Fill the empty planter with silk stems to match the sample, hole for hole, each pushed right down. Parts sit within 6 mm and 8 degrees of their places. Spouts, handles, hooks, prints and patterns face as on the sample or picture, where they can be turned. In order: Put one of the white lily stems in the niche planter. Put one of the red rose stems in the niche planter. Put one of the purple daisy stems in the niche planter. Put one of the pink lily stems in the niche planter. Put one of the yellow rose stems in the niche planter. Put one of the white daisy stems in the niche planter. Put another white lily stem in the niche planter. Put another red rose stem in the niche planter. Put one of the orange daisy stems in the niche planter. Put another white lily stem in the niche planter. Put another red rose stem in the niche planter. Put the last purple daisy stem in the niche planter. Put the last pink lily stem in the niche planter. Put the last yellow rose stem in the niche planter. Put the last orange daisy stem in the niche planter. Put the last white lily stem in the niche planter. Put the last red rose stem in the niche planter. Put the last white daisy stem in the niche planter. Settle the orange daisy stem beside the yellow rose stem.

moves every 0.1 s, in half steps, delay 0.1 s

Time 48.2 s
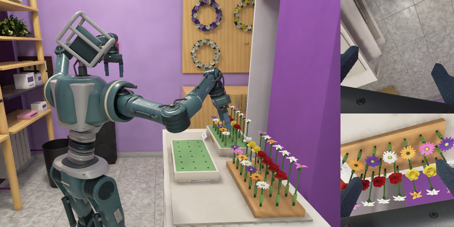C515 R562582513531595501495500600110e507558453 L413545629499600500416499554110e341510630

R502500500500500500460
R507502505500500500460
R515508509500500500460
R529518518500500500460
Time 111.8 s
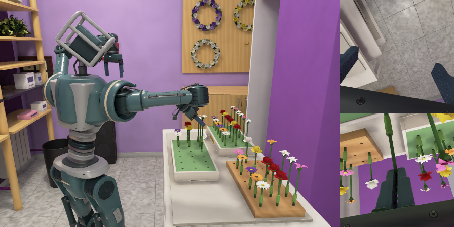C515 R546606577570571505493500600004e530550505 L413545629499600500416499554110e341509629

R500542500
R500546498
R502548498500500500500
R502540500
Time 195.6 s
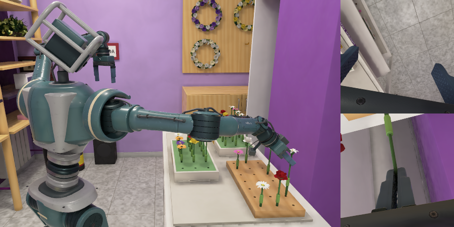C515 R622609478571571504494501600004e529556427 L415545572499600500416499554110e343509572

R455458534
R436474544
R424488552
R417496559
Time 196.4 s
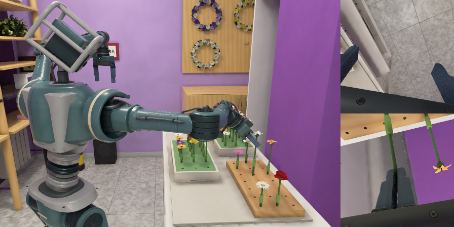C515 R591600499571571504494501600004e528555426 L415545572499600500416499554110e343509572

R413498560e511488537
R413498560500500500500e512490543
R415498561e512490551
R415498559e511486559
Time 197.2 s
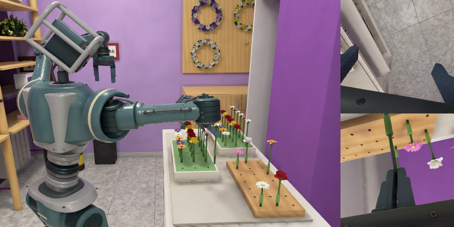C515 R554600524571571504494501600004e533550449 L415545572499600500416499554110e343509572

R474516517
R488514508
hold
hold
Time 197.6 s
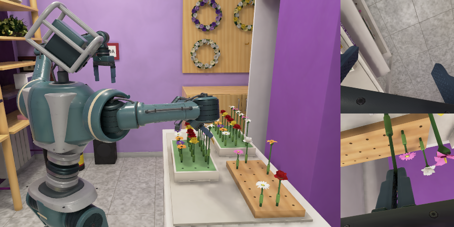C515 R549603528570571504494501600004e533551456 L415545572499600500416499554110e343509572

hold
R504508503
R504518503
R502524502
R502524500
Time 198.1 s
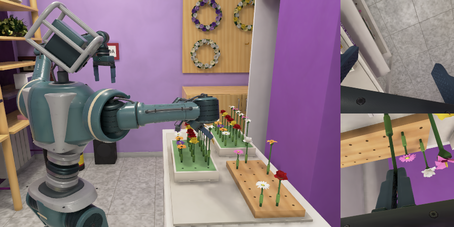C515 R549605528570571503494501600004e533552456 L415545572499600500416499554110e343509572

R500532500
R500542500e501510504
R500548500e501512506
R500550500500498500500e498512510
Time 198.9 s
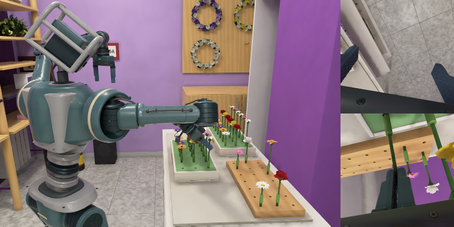C515 R549618528571570504493501600004e533556459 L415545572500600500416500554110e343509572

hold
R502508498500500502518
R502502498
R502498500
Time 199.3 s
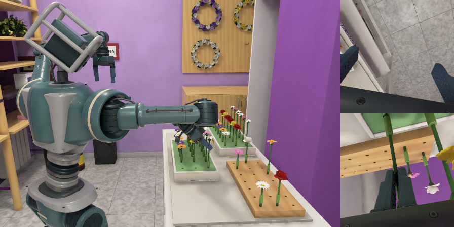C515 R549619528571571504493501600011e533556459 L415545572499600500416499554110e343509572

hold
R498496500
R498496500
R494492501
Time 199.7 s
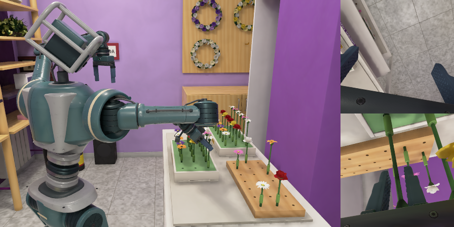C515 R549618528571571504493501600022e533556458 L415545572499600500416499554110e343509572

R486484499
R470470498
R458458498
R452448495
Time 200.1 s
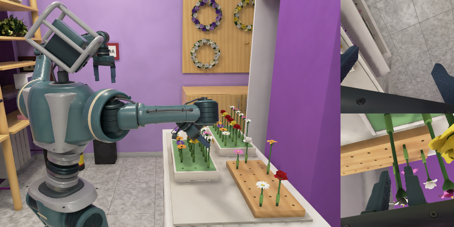C515 R544613528571571504493500600022e533555458 L415545572499600500416499554110e343509572

R451446488
R473458474
R502476460e502488458
R532494441e499496431
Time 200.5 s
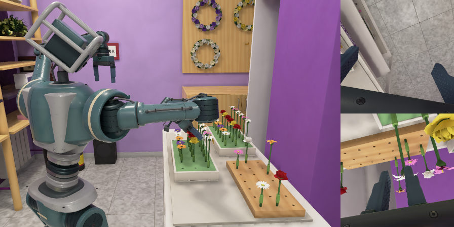C515 R537603524571571504493501600022e533552457 L415545572499600500416500554110e343509572

R555508429
R564514423
R567514419
R567516419
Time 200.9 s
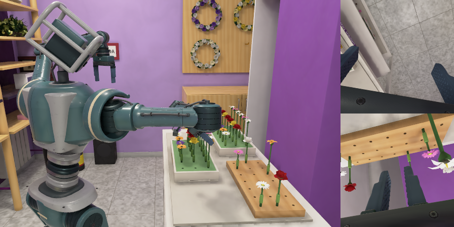C515 R549604508571571505493500600022e532553438 L415545572499600500416500554110e343509572

R567516421500502502500
R569516420
R569514422
R569514420
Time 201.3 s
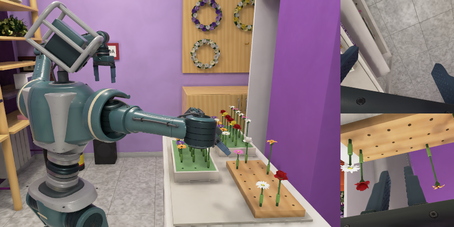C515 R564607490570571504494500600022e524557416 L415545572499600500416500554110e342509572

R567514419e455514438
R569514420e460514447
R566516423e465514460
R565520431
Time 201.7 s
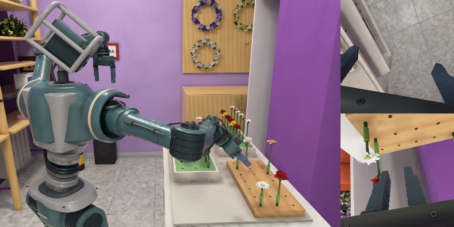C515 R579610472570571504494500600022e515560402 L415545572499600500416500554110e343509572

R563524441
R559532459
R555540478
R552546494
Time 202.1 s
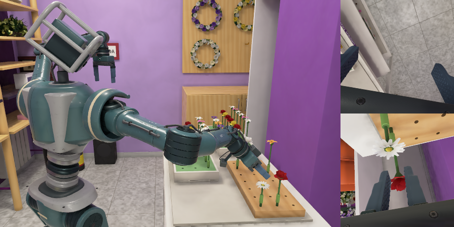C515 R593617461570571504494500600022e512561399 L415545572499600500416499554110e342509572

R551548502
R544546503
R538538502
R526526501
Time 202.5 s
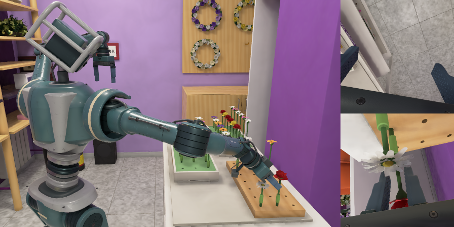C515 R603627461570571504494500600022e518559406 L415545572499600500416499554110e342509572

R516516501
R506508501
hold
hold
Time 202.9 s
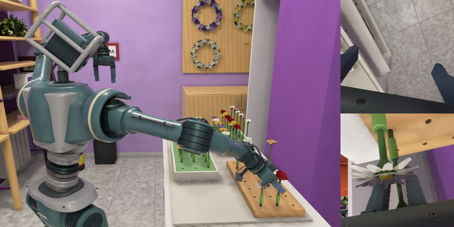C515 R606630461570571504494500600022e521559411 L415545572499600500416499554110e342509572

hold
R500500500498500500478
hold
hold
hold
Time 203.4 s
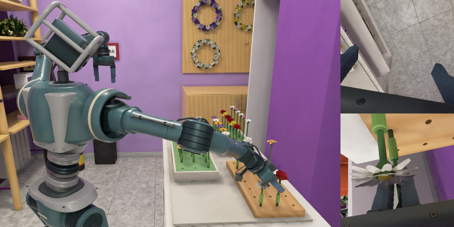C515 R606630461571571503494501600007e521559411 L415545572499600500416499554110e343508572

hold
hold
R500498498500500500500
R500490498
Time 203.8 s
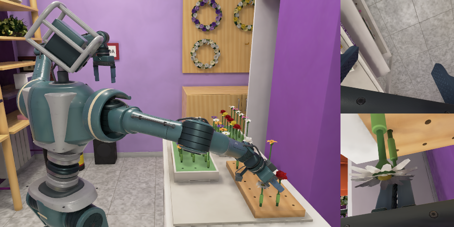C515 R606630461570571504494501600004e521559411 L415545572499600500416499554110e343508572

R500478500
R500458502
R497440504
R487434512
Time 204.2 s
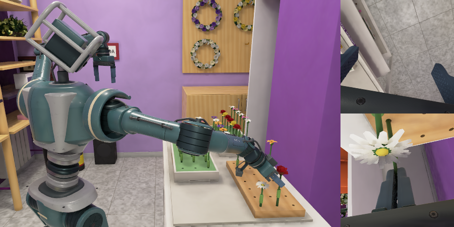C515 R606623461571571504494501600004e520559409 L415545572499600500416499554110e343508572

R475438524
R455452540
R440466555
R430476566
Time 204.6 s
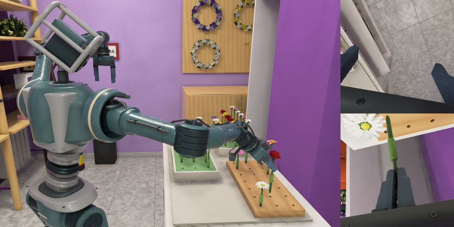C515 R599611468571571504494501600004e518559406 L415545572499600500416499554110e343508572

R423482570
R421484570
R420484572
R421484572
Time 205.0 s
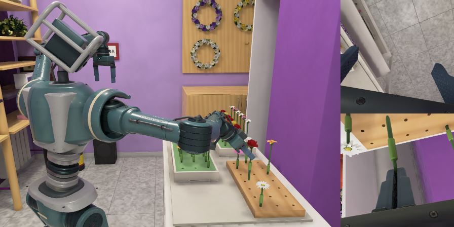C515 R582607484571571504494501600003e520558410 L415545572499600500416499554110e343508572

R421484570
R421482572e529484561 Le502500500
R421484572
R423482570
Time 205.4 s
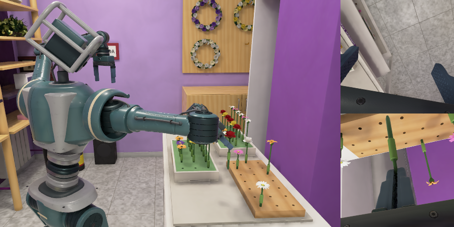C515 R564603499571571504494501600003e527556421 L415545572499600500416499554110e343509572

R421486570500500500500
R420490572e520480594
R423498568e514480596
R431518562e508490591
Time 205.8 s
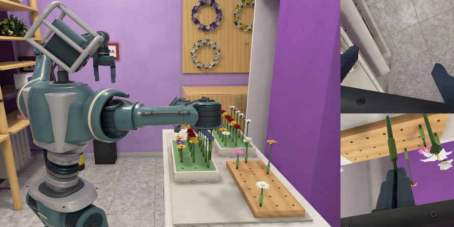C515 R546600515571571504494501600003e532551440 L415545572499600500416499554110e343509572

R440538553e501504588
R455552540502498500500
R471554525
R485540513
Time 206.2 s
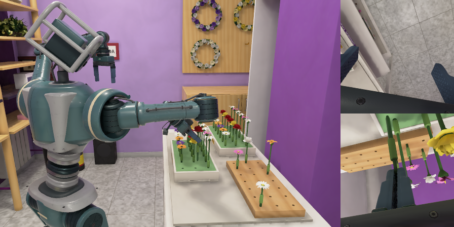C515 R534609525571571504494501600003e532552459 L415545572499600500416499554110e343509572

R495522505
R498510502
hold
hold
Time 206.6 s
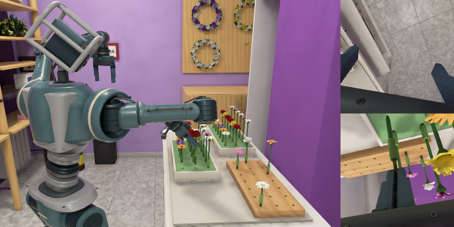C515 R533614527570571504493500600003e532555463 L415545572499600500416499554110e343508572

hold
R500508500
R502516500
R502522500
R500524500
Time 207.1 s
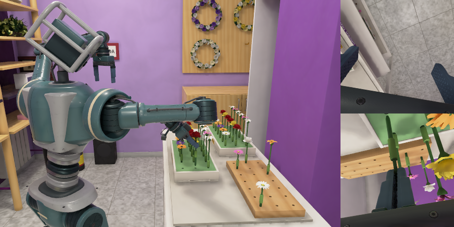C515 R533615527570571504493500600003e532555463 L415545572499600500416499554110e343508572

R500532500
R500542500e498512512
R500546500
R500548500
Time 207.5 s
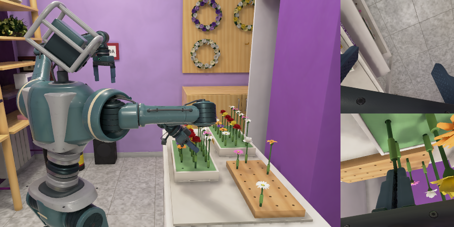C515 R533622527571571504494500600003e532558465 L415545572500600500416500554110e343509572

R500540498
R500530498
R500520500
hold
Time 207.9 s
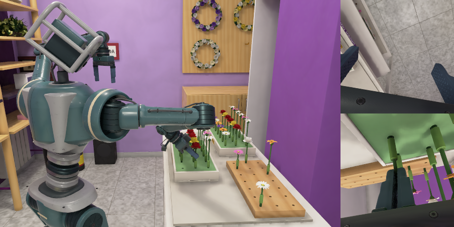C515 R533628527571570505494500600004e532561466 L415545572500600500416499554110e343509572

hold
R500508498499500504522
R500500498
hold
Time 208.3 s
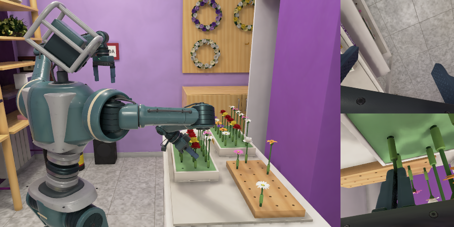C515 R533628527571570504494500600004e531561467 L415545572500600500416499554110e343509572

hold
R498498500
R498496500
R494490501
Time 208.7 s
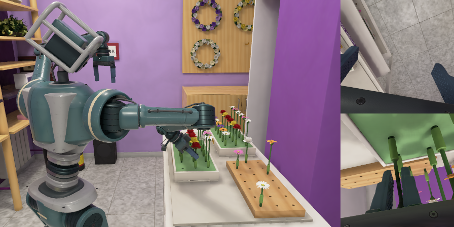C515 R533628526570571504494500600018e532561466 L415545572499600500416499554110e343509572

R486484499
R470470498
R458456498e496478520
R450446494e496478520
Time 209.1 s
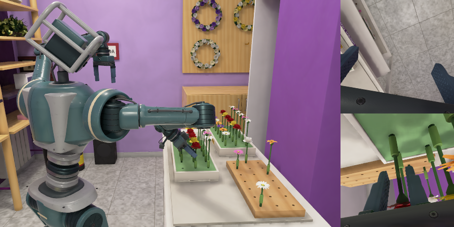C515 R529624526570571504494500600026e531560467 L415545572499600500416499554110e343509572

R453442489e500482512
R476448475e500480490
R504456460
R534472441500500502500
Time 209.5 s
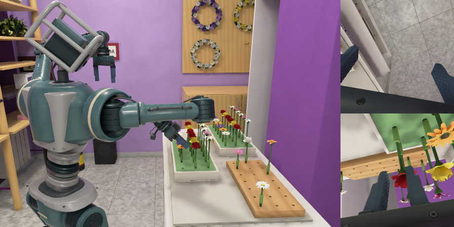C515 R520612523570571504493500600026e531555468 L415545572499600500416499554110e342508572

R555488429499500504500
R566504423499502504500
R570514422499502504500
R568518424499500506500
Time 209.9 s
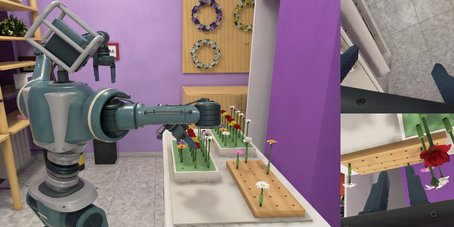C515 R531609509569573504494500600026e533554445 L415545572499600500416500554110e342508572

R569520422499500506500
R571522420499500504500
R569522420499500504500
R569522422499500506500e444514411
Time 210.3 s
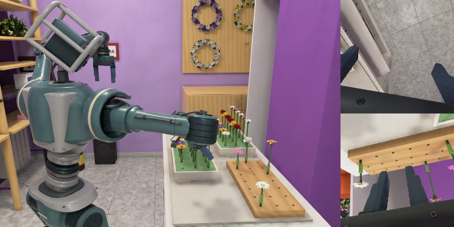C515 R546613491566575504494500600026e525557417 L415545572500600500416500554110e342508572

R568522424499500506500e447516428
R568522424499500506500e449514437
R569522422
R567524430500500502500
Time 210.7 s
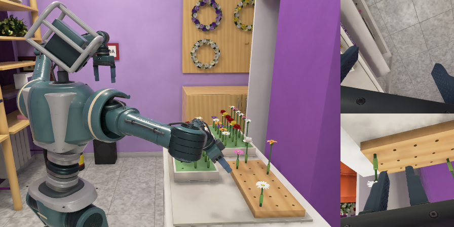C515 R562618474562578503494501600026e513560400 L415545572500600500416500554110e343508572

R562528443500500502500
R559538459
R554546476
R549552491
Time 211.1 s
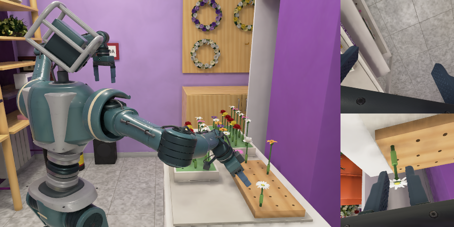C515 R576625461561579503494501600026e509560396 L415545572499600500416499554110e343509572

R543554500
R538552502
R535544501
R524530503
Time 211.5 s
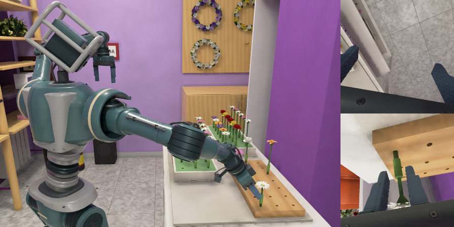C515 R586637460561579503494501600026e515559403 L415545572499600500416499554110e342509572

R514518501
hold
hold
R500500500
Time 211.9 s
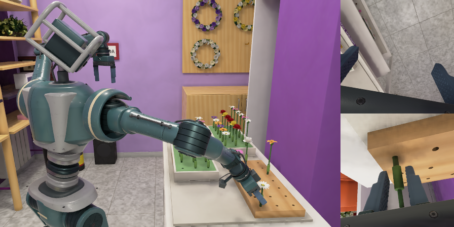C515 R590641460561579503494501600026e518559407 L415545572499600500416499554110e343509572

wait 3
R500500502500500500474
hold
R500500500
hold
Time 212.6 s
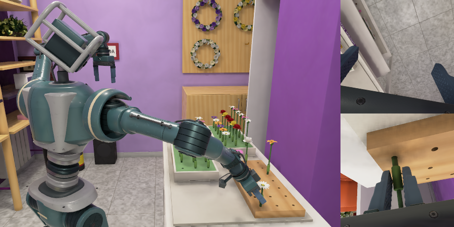C515 R590641460561579503494501600013e518559407 L415545572499600500416499554110e343508572

hold
hold
R500494500
R500486500
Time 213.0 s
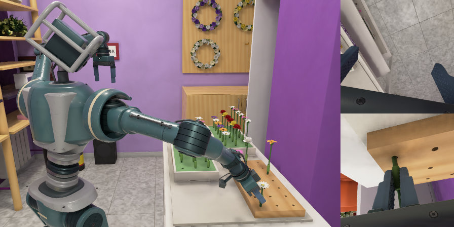C515 R590641460561579503494501600010e518559407 L415545572499600500416499554110e343508572

R500470500
R500450502e482506478
R493440507e480508476
R483438513
